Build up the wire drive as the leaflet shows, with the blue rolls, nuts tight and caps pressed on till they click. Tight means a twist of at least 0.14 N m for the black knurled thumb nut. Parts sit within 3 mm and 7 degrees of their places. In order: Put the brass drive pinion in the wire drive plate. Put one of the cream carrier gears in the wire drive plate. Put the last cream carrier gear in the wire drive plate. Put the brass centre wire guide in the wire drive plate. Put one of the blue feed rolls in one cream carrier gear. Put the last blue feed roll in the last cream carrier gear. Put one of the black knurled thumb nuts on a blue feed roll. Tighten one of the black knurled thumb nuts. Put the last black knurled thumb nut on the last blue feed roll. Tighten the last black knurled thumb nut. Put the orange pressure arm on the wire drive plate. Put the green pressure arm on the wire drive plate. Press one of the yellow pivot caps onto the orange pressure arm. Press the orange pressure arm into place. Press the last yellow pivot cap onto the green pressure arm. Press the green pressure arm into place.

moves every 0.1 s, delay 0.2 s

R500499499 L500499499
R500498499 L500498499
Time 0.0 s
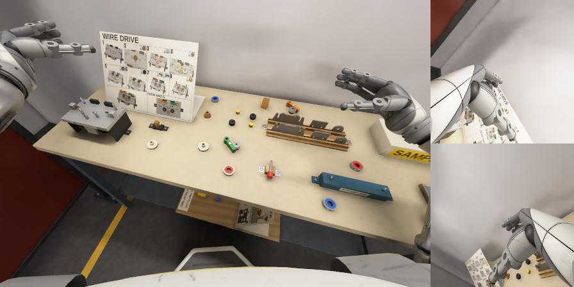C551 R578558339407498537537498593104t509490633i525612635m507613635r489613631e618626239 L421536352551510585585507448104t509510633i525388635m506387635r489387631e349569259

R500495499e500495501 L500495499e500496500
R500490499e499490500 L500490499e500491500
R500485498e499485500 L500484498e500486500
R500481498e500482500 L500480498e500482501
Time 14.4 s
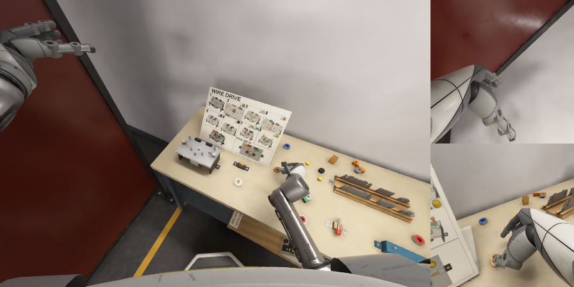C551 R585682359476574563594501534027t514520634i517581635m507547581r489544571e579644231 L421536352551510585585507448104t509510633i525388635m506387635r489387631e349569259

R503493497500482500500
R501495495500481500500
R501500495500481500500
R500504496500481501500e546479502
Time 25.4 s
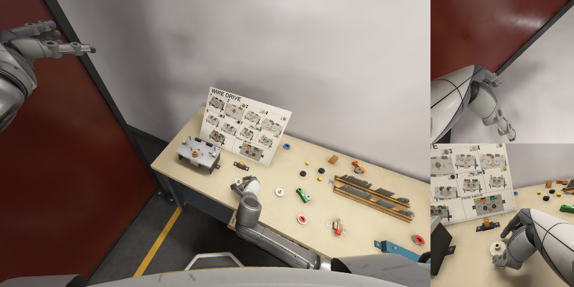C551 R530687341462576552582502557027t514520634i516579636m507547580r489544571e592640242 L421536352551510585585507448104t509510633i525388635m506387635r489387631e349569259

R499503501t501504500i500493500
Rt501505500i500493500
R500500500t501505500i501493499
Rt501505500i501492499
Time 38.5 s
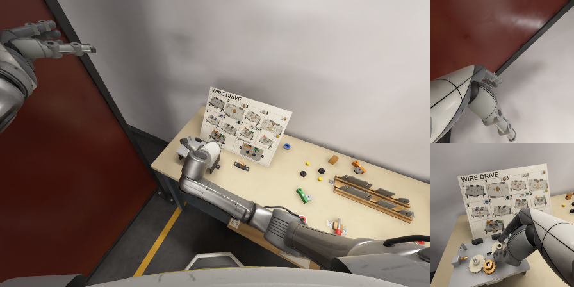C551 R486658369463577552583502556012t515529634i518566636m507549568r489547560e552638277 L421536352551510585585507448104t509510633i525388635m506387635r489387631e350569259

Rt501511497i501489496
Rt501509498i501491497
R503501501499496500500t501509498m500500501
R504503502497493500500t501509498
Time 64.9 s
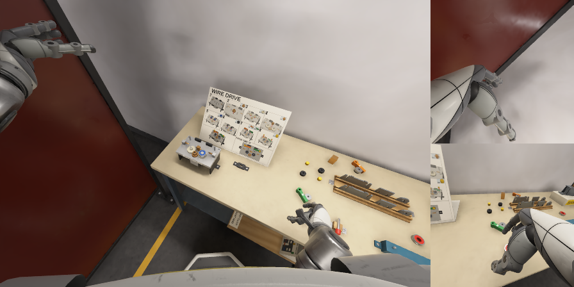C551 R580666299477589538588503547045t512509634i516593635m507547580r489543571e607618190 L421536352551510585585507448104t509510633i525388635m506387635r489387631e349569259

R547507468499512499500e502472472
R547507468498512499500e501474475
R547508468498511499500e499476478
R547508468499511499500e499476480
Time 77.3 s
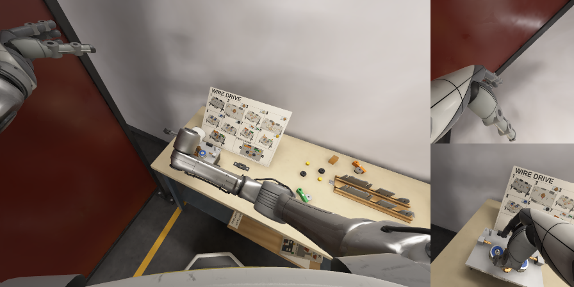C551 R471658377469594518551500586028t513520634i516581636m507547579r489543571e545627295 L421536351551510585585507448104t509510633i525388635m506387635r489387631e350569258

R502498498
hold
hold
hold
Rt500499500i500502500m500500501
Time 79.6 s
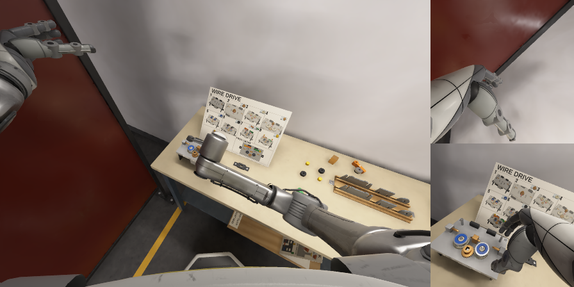C551 R497655365474596514544499590064t512510634i526589636m507591635r489543571e570632288 L421536351551510585585507448104t509510633i525388635m506387635r489387631e349569258

R557507481498497497500t500505500i500497500m500498500r500500499e549495476
R557507482498497497500t500500499i500499500m500499500r500500501e549491475
R557507483498497496500e549488475
R557508484498496496500t500501500r500500501
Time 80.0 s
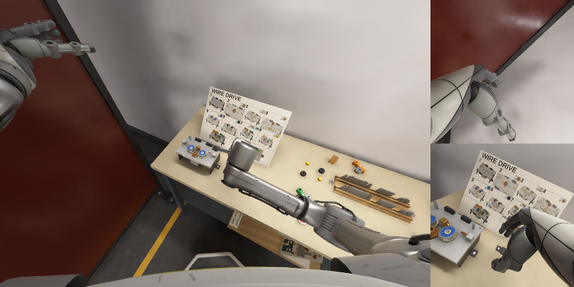C551 R520658357478597510540499592060t512512634i526588636m507589635r489543571e591632278 L421536352551510585585507448104t509510633i525388635m506387635r489387631e349569258

R558507486499496497500t500501500
R558507487499497497500t500502500e545478472
R558508488499497497500e543474474
R557508490499497497500e541472476
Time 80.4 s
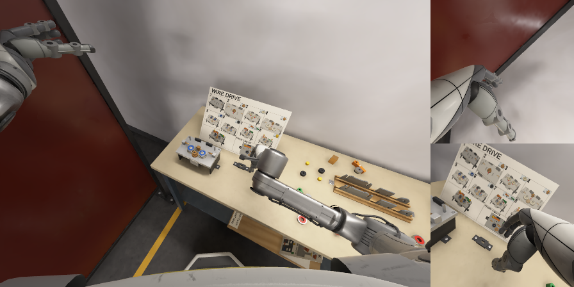C551 R543661350482598507535500594058t512513634i526588636m507588635r489543572e611626266 L421536352551510585585507448104t509510633i525388635m506387635r489387631e349569258

R558509491499497497500e538470476
R558509493499497496500
R558509494499497496500
R557509496499497497500
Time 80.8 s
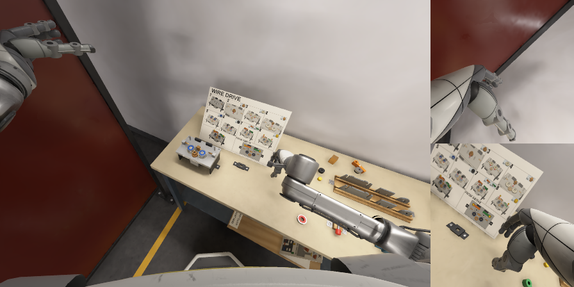C551 R564664347486599505531499595057t513514634i526588636m507588635r489543572e628615255 L421536352551510585585507448104t509510633i525388635m506387635r489387631e349569259

R558509498499497497500e524467487
R558510501499497497500e521469491
R558510504500497496500e517473495
R557511506500497496500
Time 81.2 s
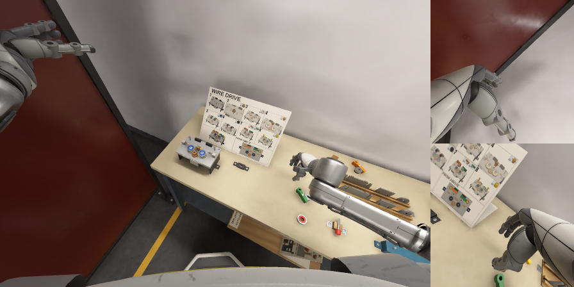C551 R591669345491600502526500597057t513514634i526588636m507588635r489543572e639602247 L421536352551510585585507448104t509510633i525388635m506387635r489387631e349569259

R556510510500497496500
R554511514500496497500
R549511517500496497500
R541511519500497496500
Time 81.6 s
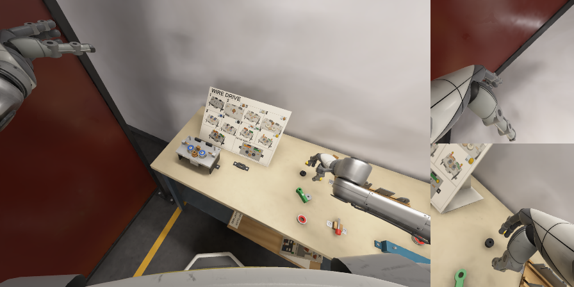C551 R614673348496600501521500598057t513514634i526588636m507588635r489543572e645592246 L421535352551510585585507448104t509510633i525388635m506387635r489387631e349569259

R530510518500498497500
R520510514
R511507508500500499500
R504503503
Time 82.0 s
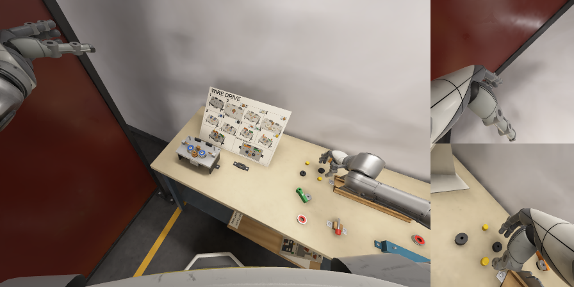C551 R632678355499600500516500599057t513514634i526588636m507588635r489543572e645589253 L421535352551510585585507448104t509510633i525388635m506387635r489387631e348569259

hold
hold
hold
hold
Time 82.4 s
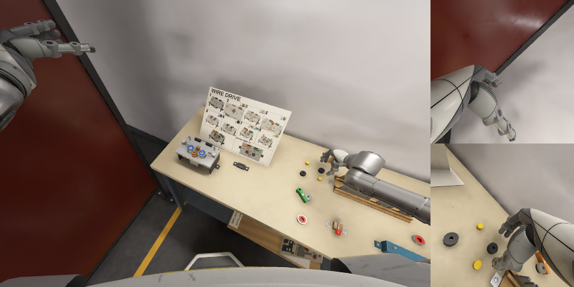C551 R635681358500600500516500599057t513514634i526588636m507588635r489543572e644590255 L421535352551510585585507448104t509510633i525388635m506387635r489387631e348569258

hold
R498499499
hold
hold
R500499500
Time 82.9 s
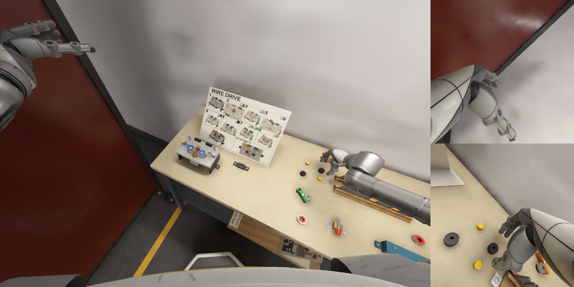C551 R634681358500600500516500599057t513514634i526588636m507588635r489543572e644590255 L421535352551510585585507448104t509510633i525388635m506387635r489387631e348569258

hold
R500500499t500502500i500498500m500498500
R500505499t501505500i500495500m500495500
R500511500m500495500
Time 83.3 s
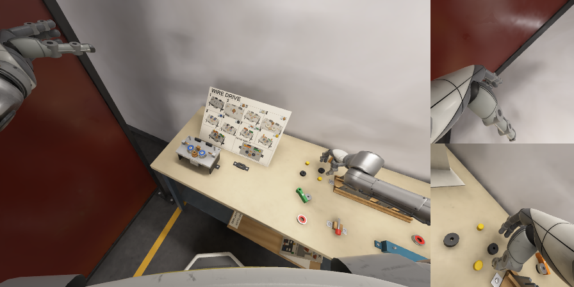C551 R635681358500600500516500599057t513514634i526588636m507588635r489543572e644590255 L421535352551510585585507448104t509510633i525388635m506387635r489387631e348569259

R499513500t501504500i500495500m500495500
R499512500t501504500i500495500m500495500
R500510499i500495500m500495500
R500508499t500503501i500495500m500495500
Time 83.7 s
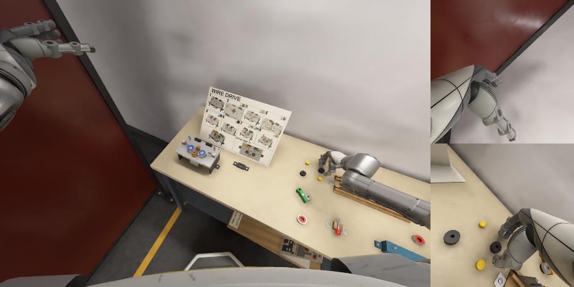C551 R634685358500600500516500599046t513519634i526582636m506582635r489543572e643593256 L421535352551510585585507448104t509510633i525388635m506387635r489387631e348569259

R500505499t500503501i500495500m500495500
R500502499t501504500i500495500m500495500
R500502499t501506500i500494500m500495500
R499502499t501506500i500494500m500495500
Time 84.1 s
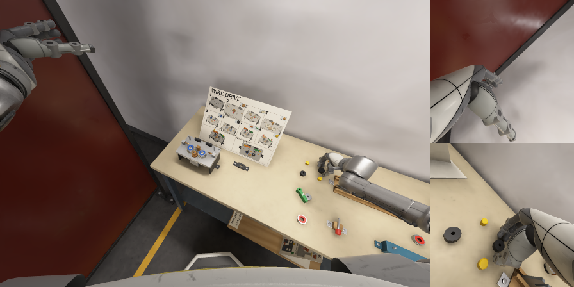C551 R635689358500600500516500599036t514523635i526575636m506575635r489543572e641596256 L421535352551510585585507448104t509510633i525388635m506387635r489387631e348569259

Rt501505500i500494500m500495500
Rt501505500i500494500m500495500
R500499499t501505500i500494500m500495500
Rt500500499i500499500m500495500
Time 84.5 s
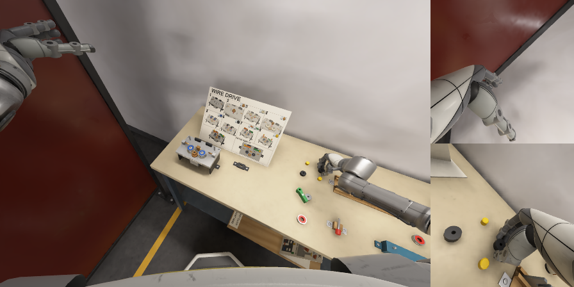C551 R635689358500600500516500599023t515529635i526568636m506569636r489543572e641597256 L421535352551510585585507448104t509510633i525388635m506387635r489387631e348569259

Rt501505499i499496499m500498499
Rt501514496i499493497m500496497r500501497
Rt502522494i498490496m500493496r500500497
Rt502517495i499492497m500494497r500500497
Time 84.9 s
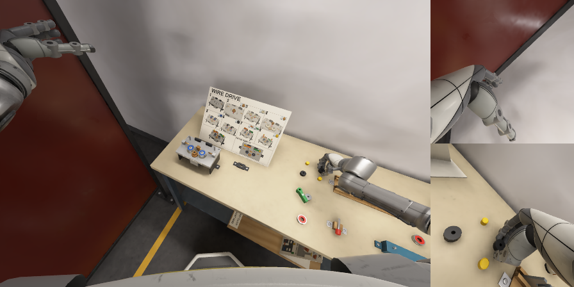C551 R635689358500600500516500599021t515529634i526566636m506566636r489543572e641597256 L421535352551510585585507448104t509510633i525388635m506387635r489387631e349569259

R499497499t501516496i498491498r500500497
R498487498t501516496i498490497r500500497
R496475496500499500500t501517496r500500497
R486466490500495500500t501517495r500501497e515471495
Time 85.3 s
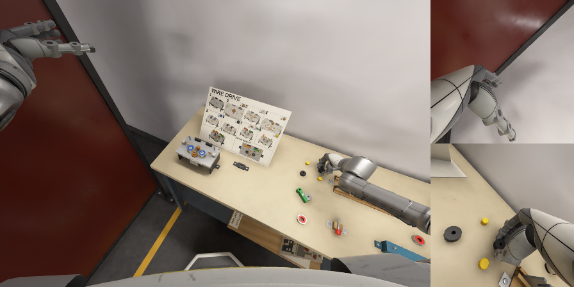C551 R634689358500600500516500599019t515531634i526567636m507566635r489544567e641597256 L421535352551510585585507448104t509510633i525388635m506387635r489387631e348569258

R474464485500491500500t502519494i498489496m500493497r500501497
R462466481500487500500t502521493i498488496m500492497r500501497
R454472479500486501500t502521493r500501497
R450477481499486501500t502521494
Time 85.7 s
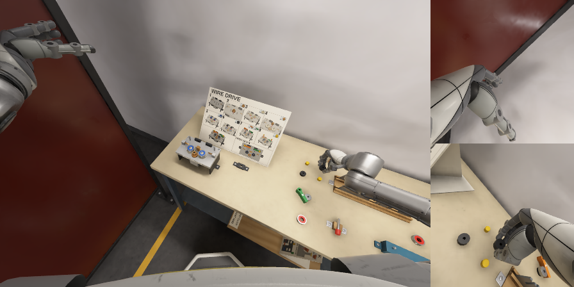C551 R627676354501600501508499600018t515531634i526566636m507566635r489544563e646588253 L421536352551510585585507448104t509510633i525388635m506387635r489387631e348569258

R447481483499486501500t502521494r500501499
R446484487500485501500t502521494r500501499
R444486489500485501500t502521493m499491496
R443487491499485500500t502521493e497501518
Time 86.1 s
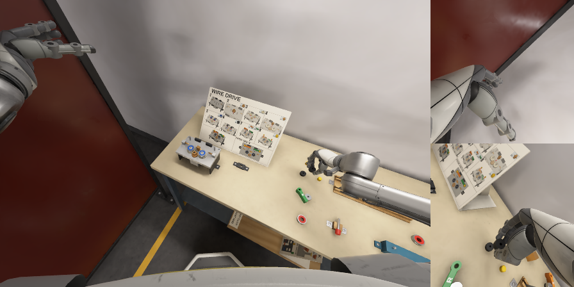C551 R607667347501600500488500599018t515532634i526566636m507566635r489546561e649581251 L421536352551510585585507448104t509510633i525388635m506387635r489387631e349569259

R443487493499485500500t502521493e495504522
R443489496500485501500t502521494e492509524
R442490498500486501500t502521494e489513527
R442491501500486501500t502521494
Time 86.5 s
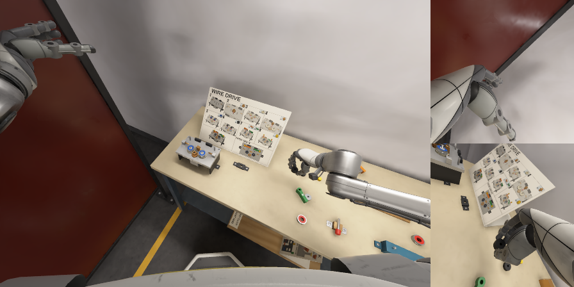C551 R584662344501600500467500594018t515532634i526566636m506566635r489546560e648582256 L421536352551510585585507448104t509510633i525388635m506387635r489387631e349569259

R443491503500486500500t502521494
R443492504499485500500t502521493
R443492506499485500500t502521493
R444493508500486501500t502521493
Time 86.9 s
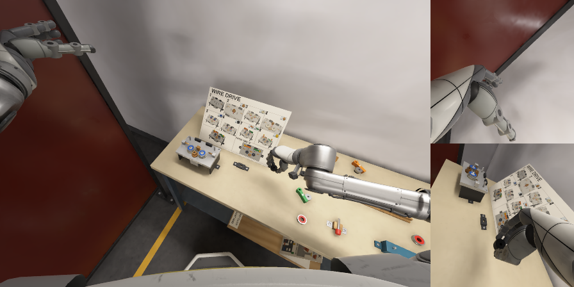C551 R560659345501600501449500586018t515532634i526566636m506566635r489546560e642589268 L421536352551510585585507448104t509510633i525388635m506387635r489387631e349569259

R444494509500486501500t501521494
R444494511500486501500t501521494
R445494513500486500500t501521494
R445495515500486500500t501521493m500492497e463502544
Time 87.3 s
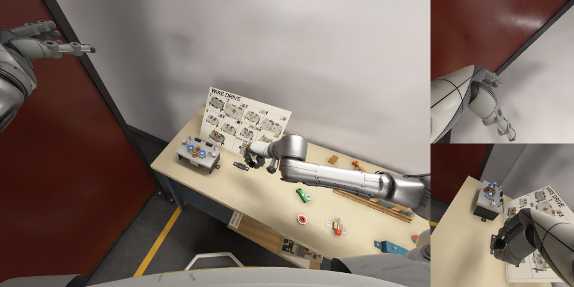C551 R537657348501600500432500574018t515532634i526566636m506566635r489546560e631595284 L421536352551510585585507448104t509510633i525388635m506387635r489387631e349569258

R446496516500486501500t501521493e461499543
R446496518500486501500t501521493e459497541
R448497519500486501500t501521493e456495539
R448498521501486501500t501521493e454492537
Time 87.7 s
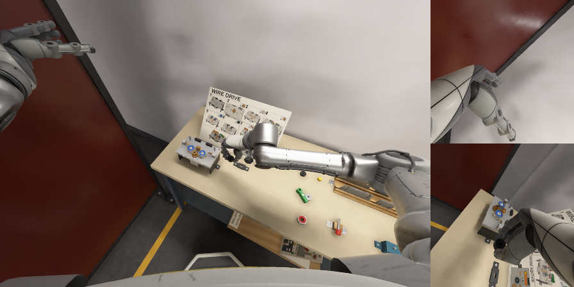C551 R514655355501600500419501559018t515532634i526566636m507566635r489546560e616597302 L421536352551510585585507448104t509510633i525388635m506387635r489387631e349569258

R451500522501486501500t501520493
R457502521501486501500t501520493
R464504518500486501500t501520493
R476508513500486500500t501520494
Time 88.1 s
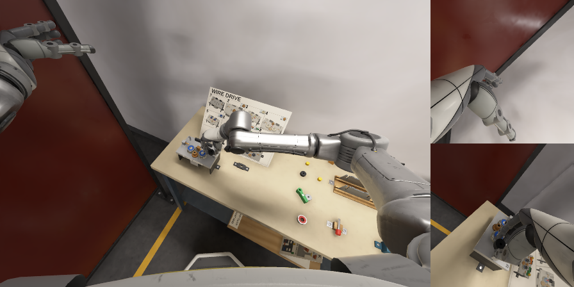C551 R493656364501600500409501541018t515532634i526566636m507566635r489546560e598594317 L421536351551510585585507448104t509510633i525388635m506387635r489387631e349569258

R487509508501487500500t501520494
R496507504501492501500t501520494
Rt501521494
R501499499t501521494
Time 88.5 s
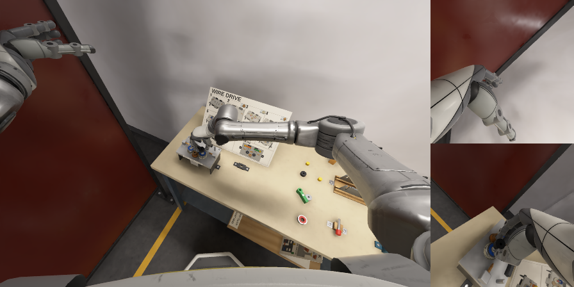C551 R484659369501600500403501522018t515532634i526566636m507566635r489546560e585588325 L421536351551510585585507448104t509510633i525388635m506387635r489387631e349569258

Rt501521494
Rt501521494
Rt501521493
R502499499t501521493
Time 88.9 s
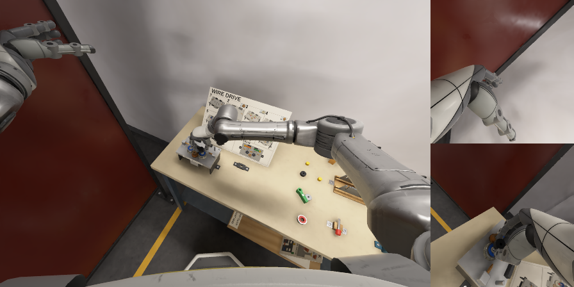C551 R483660369500600500402500522018t515532634i526566636m507566635r489546560e584588326 L421536351551510585585507448104t509510633i525388635m506387635r489387631e349569258

R503499499t501521493
Rt501520493
Rt501520493
R501499498t501520494i498487496
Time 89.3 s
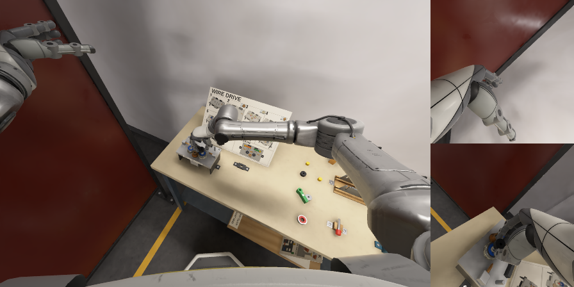C551 R484660369500600500402500522018t515532634i526566636m507566635r489546560e584588325 L421536351551510585585507448104t509510633i525388635m506387635r489387631e349569258

Rt501520494
R501500499t501520494
R502501499t501521494
R503503499t501521494
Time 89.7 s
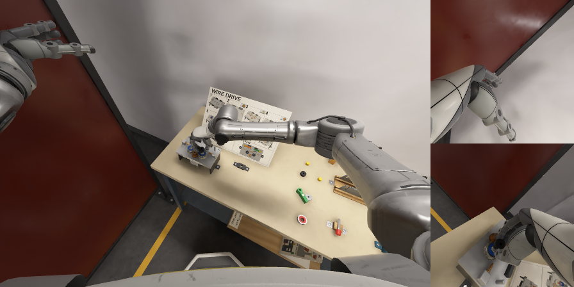C551 R484660369500600500402500522018t515532634i527566636m507566635r489546560e584589325 L421536351551510585585507448104t509510633i525388635m506387635r489387631e349569258

R503504499t501521494
R501504498t501521493
R501504498t501521493
R501504499t501521493
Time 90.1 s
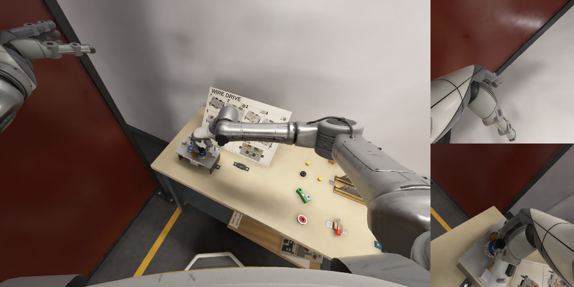C551 R484661369500600500402500522018t515532634i527566636m507566635r489546560e584589325 L421536351551510585585507448104t509510633i525388635m506387635r489387631e349569258

Rt501521493
Rt501521493
Rt501521494
Rt501521494
Rt501521494
Rt501521493
R501500498500511500500t501521493
R501500498500530500500t502521493
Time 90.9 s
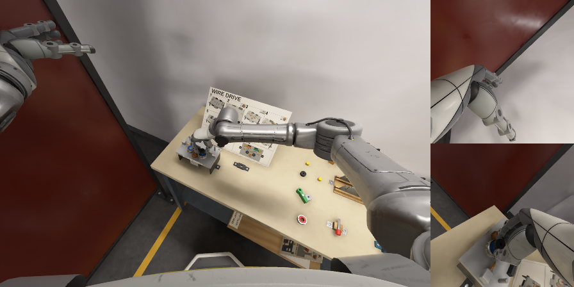C551 R484663369500600500402500522018t515531634i527566636m507566635r489546560e584590325 L421536351551510585585507448104t509510633i525388635m506387635r489387631e349569258

R501500498500545500500t502521493
R501500498501552500500t501521494
R501500498501555500500t502521494
R501500499501557500500t502521494
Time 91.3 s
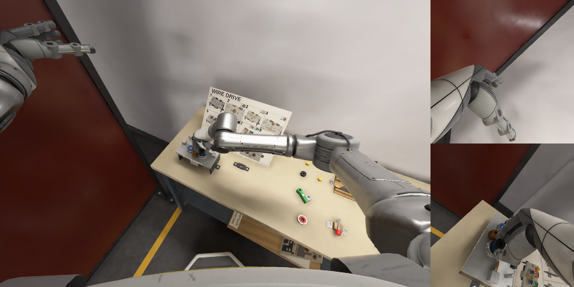C551 R484663369501600499416501554018t515532634i527566636m507566635r489546560e584601318 L421536351551510585585507448104t509510633i525388635m506387635r489387631e349569258

R501500499501557500500t502521493i497487495
R501500498501557499500t502521493e443525482
R501500498501556499500t502521493
R501500499501556499500t502521494
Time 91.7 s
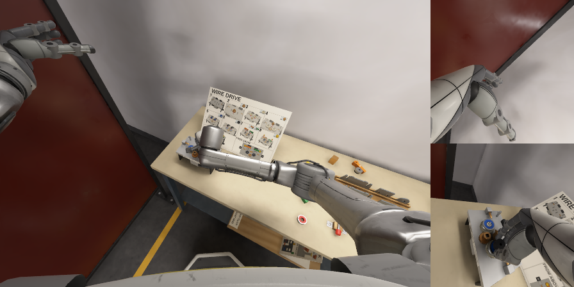C551 R484663370499600499479501598018t515531634i527566636m507566635r489546560e570619306 L421536351551510585585507448104t509510633i525388635m506387635r489387631e349569258

R501500498501548499500t502521493i497488496e441500492
R501500498500528498500t502522493
R501500498t502521493
Rt502521493
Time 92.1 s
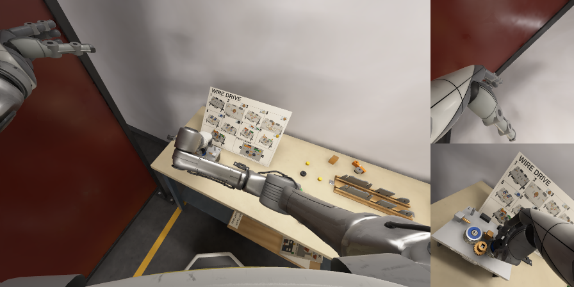C551 R485663370499600500552500585018t515531634i527565635m507565635r489546560e547624300 L421536351551510585585507448104t509510633i525388635m506387635r489387631e350569259

Rt502521493
R501499499t501513496i498492497m500495498
R501498499t500502500i500499500m500499500
Rt500499500i500501500m500501500
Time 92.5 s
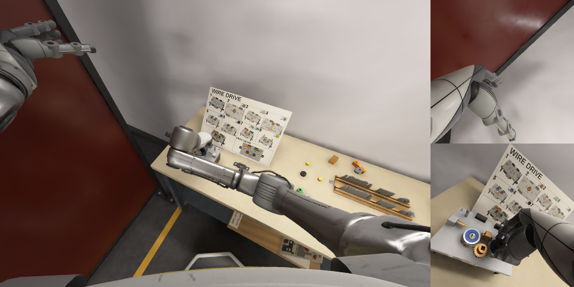C551 R485663369500600500559500581018t515532634i527566636m507566635r489546560e544623300 L421536351551510585585507448104t509510633i525388635m506387635r489387631e349569259

R501497499
R501497499500492500500i500501500m500501500
R501497499500471501500t500499500
R501498499500453501500t499496500i500504500m500504500e555497510
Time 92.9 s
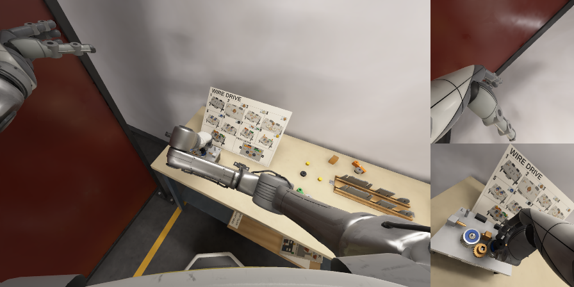C551 R485662369500600500559500581022t515530634i527568636m507568635r489546560e544623300 L421536351551510585585507448104t509510633i525388635m506387635r489387631e350569258

R502499499500444500500t499495499i499506499m500506499r500498504
R502499499500443501500t500498499r500499506e561482517
R502499499500443501500t500501500i499502500m500502500r500499507
R501498499499443501500r500499506
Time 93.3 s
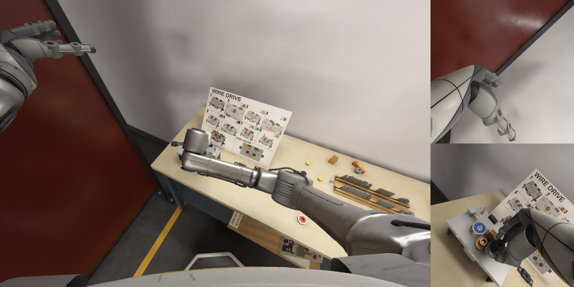C551 R485662370501600500507500600029t515526634i527571636m507571635r489546561e561622304 L421536351551510585585507448104t509510633i525388635m506387635r489387631e349569259

R501499499499442501500r500499505e541456530
R501498499499444502500t500501500
R502498499498447502500
R502497500498450502500
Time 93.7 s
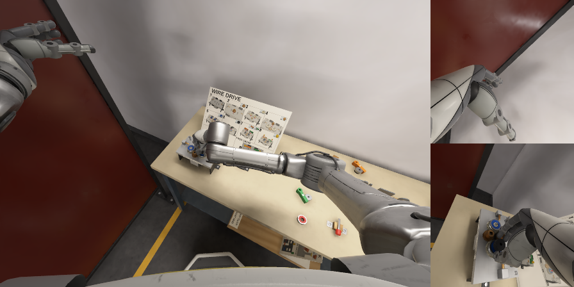C551 R484662369502600501432501574030t515527634i526574636m507574635r489544569e581609313 L421536351551510585585507448104t509510633i525388635m506387635r489387631e349569258

R503497501499453501500
R502496502499455501500e474467522
R501497500498452500500
R499497498498447500500
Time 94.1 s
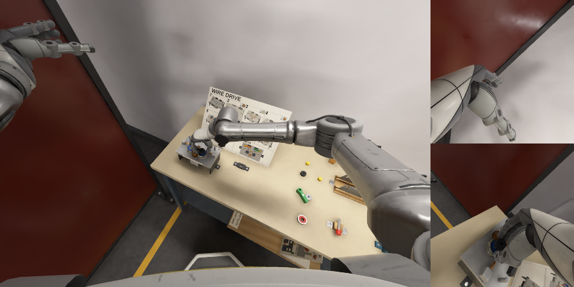C551 R485663369502600501401501510029t515528634i526573636m507573635r489544571e583586327 L421535351551510585585507448104t509510633i525388635m506387635r489387631e349569258

R499497497498444500500
R499497498498443500500
R499497497498455500500
R499497496499476499500
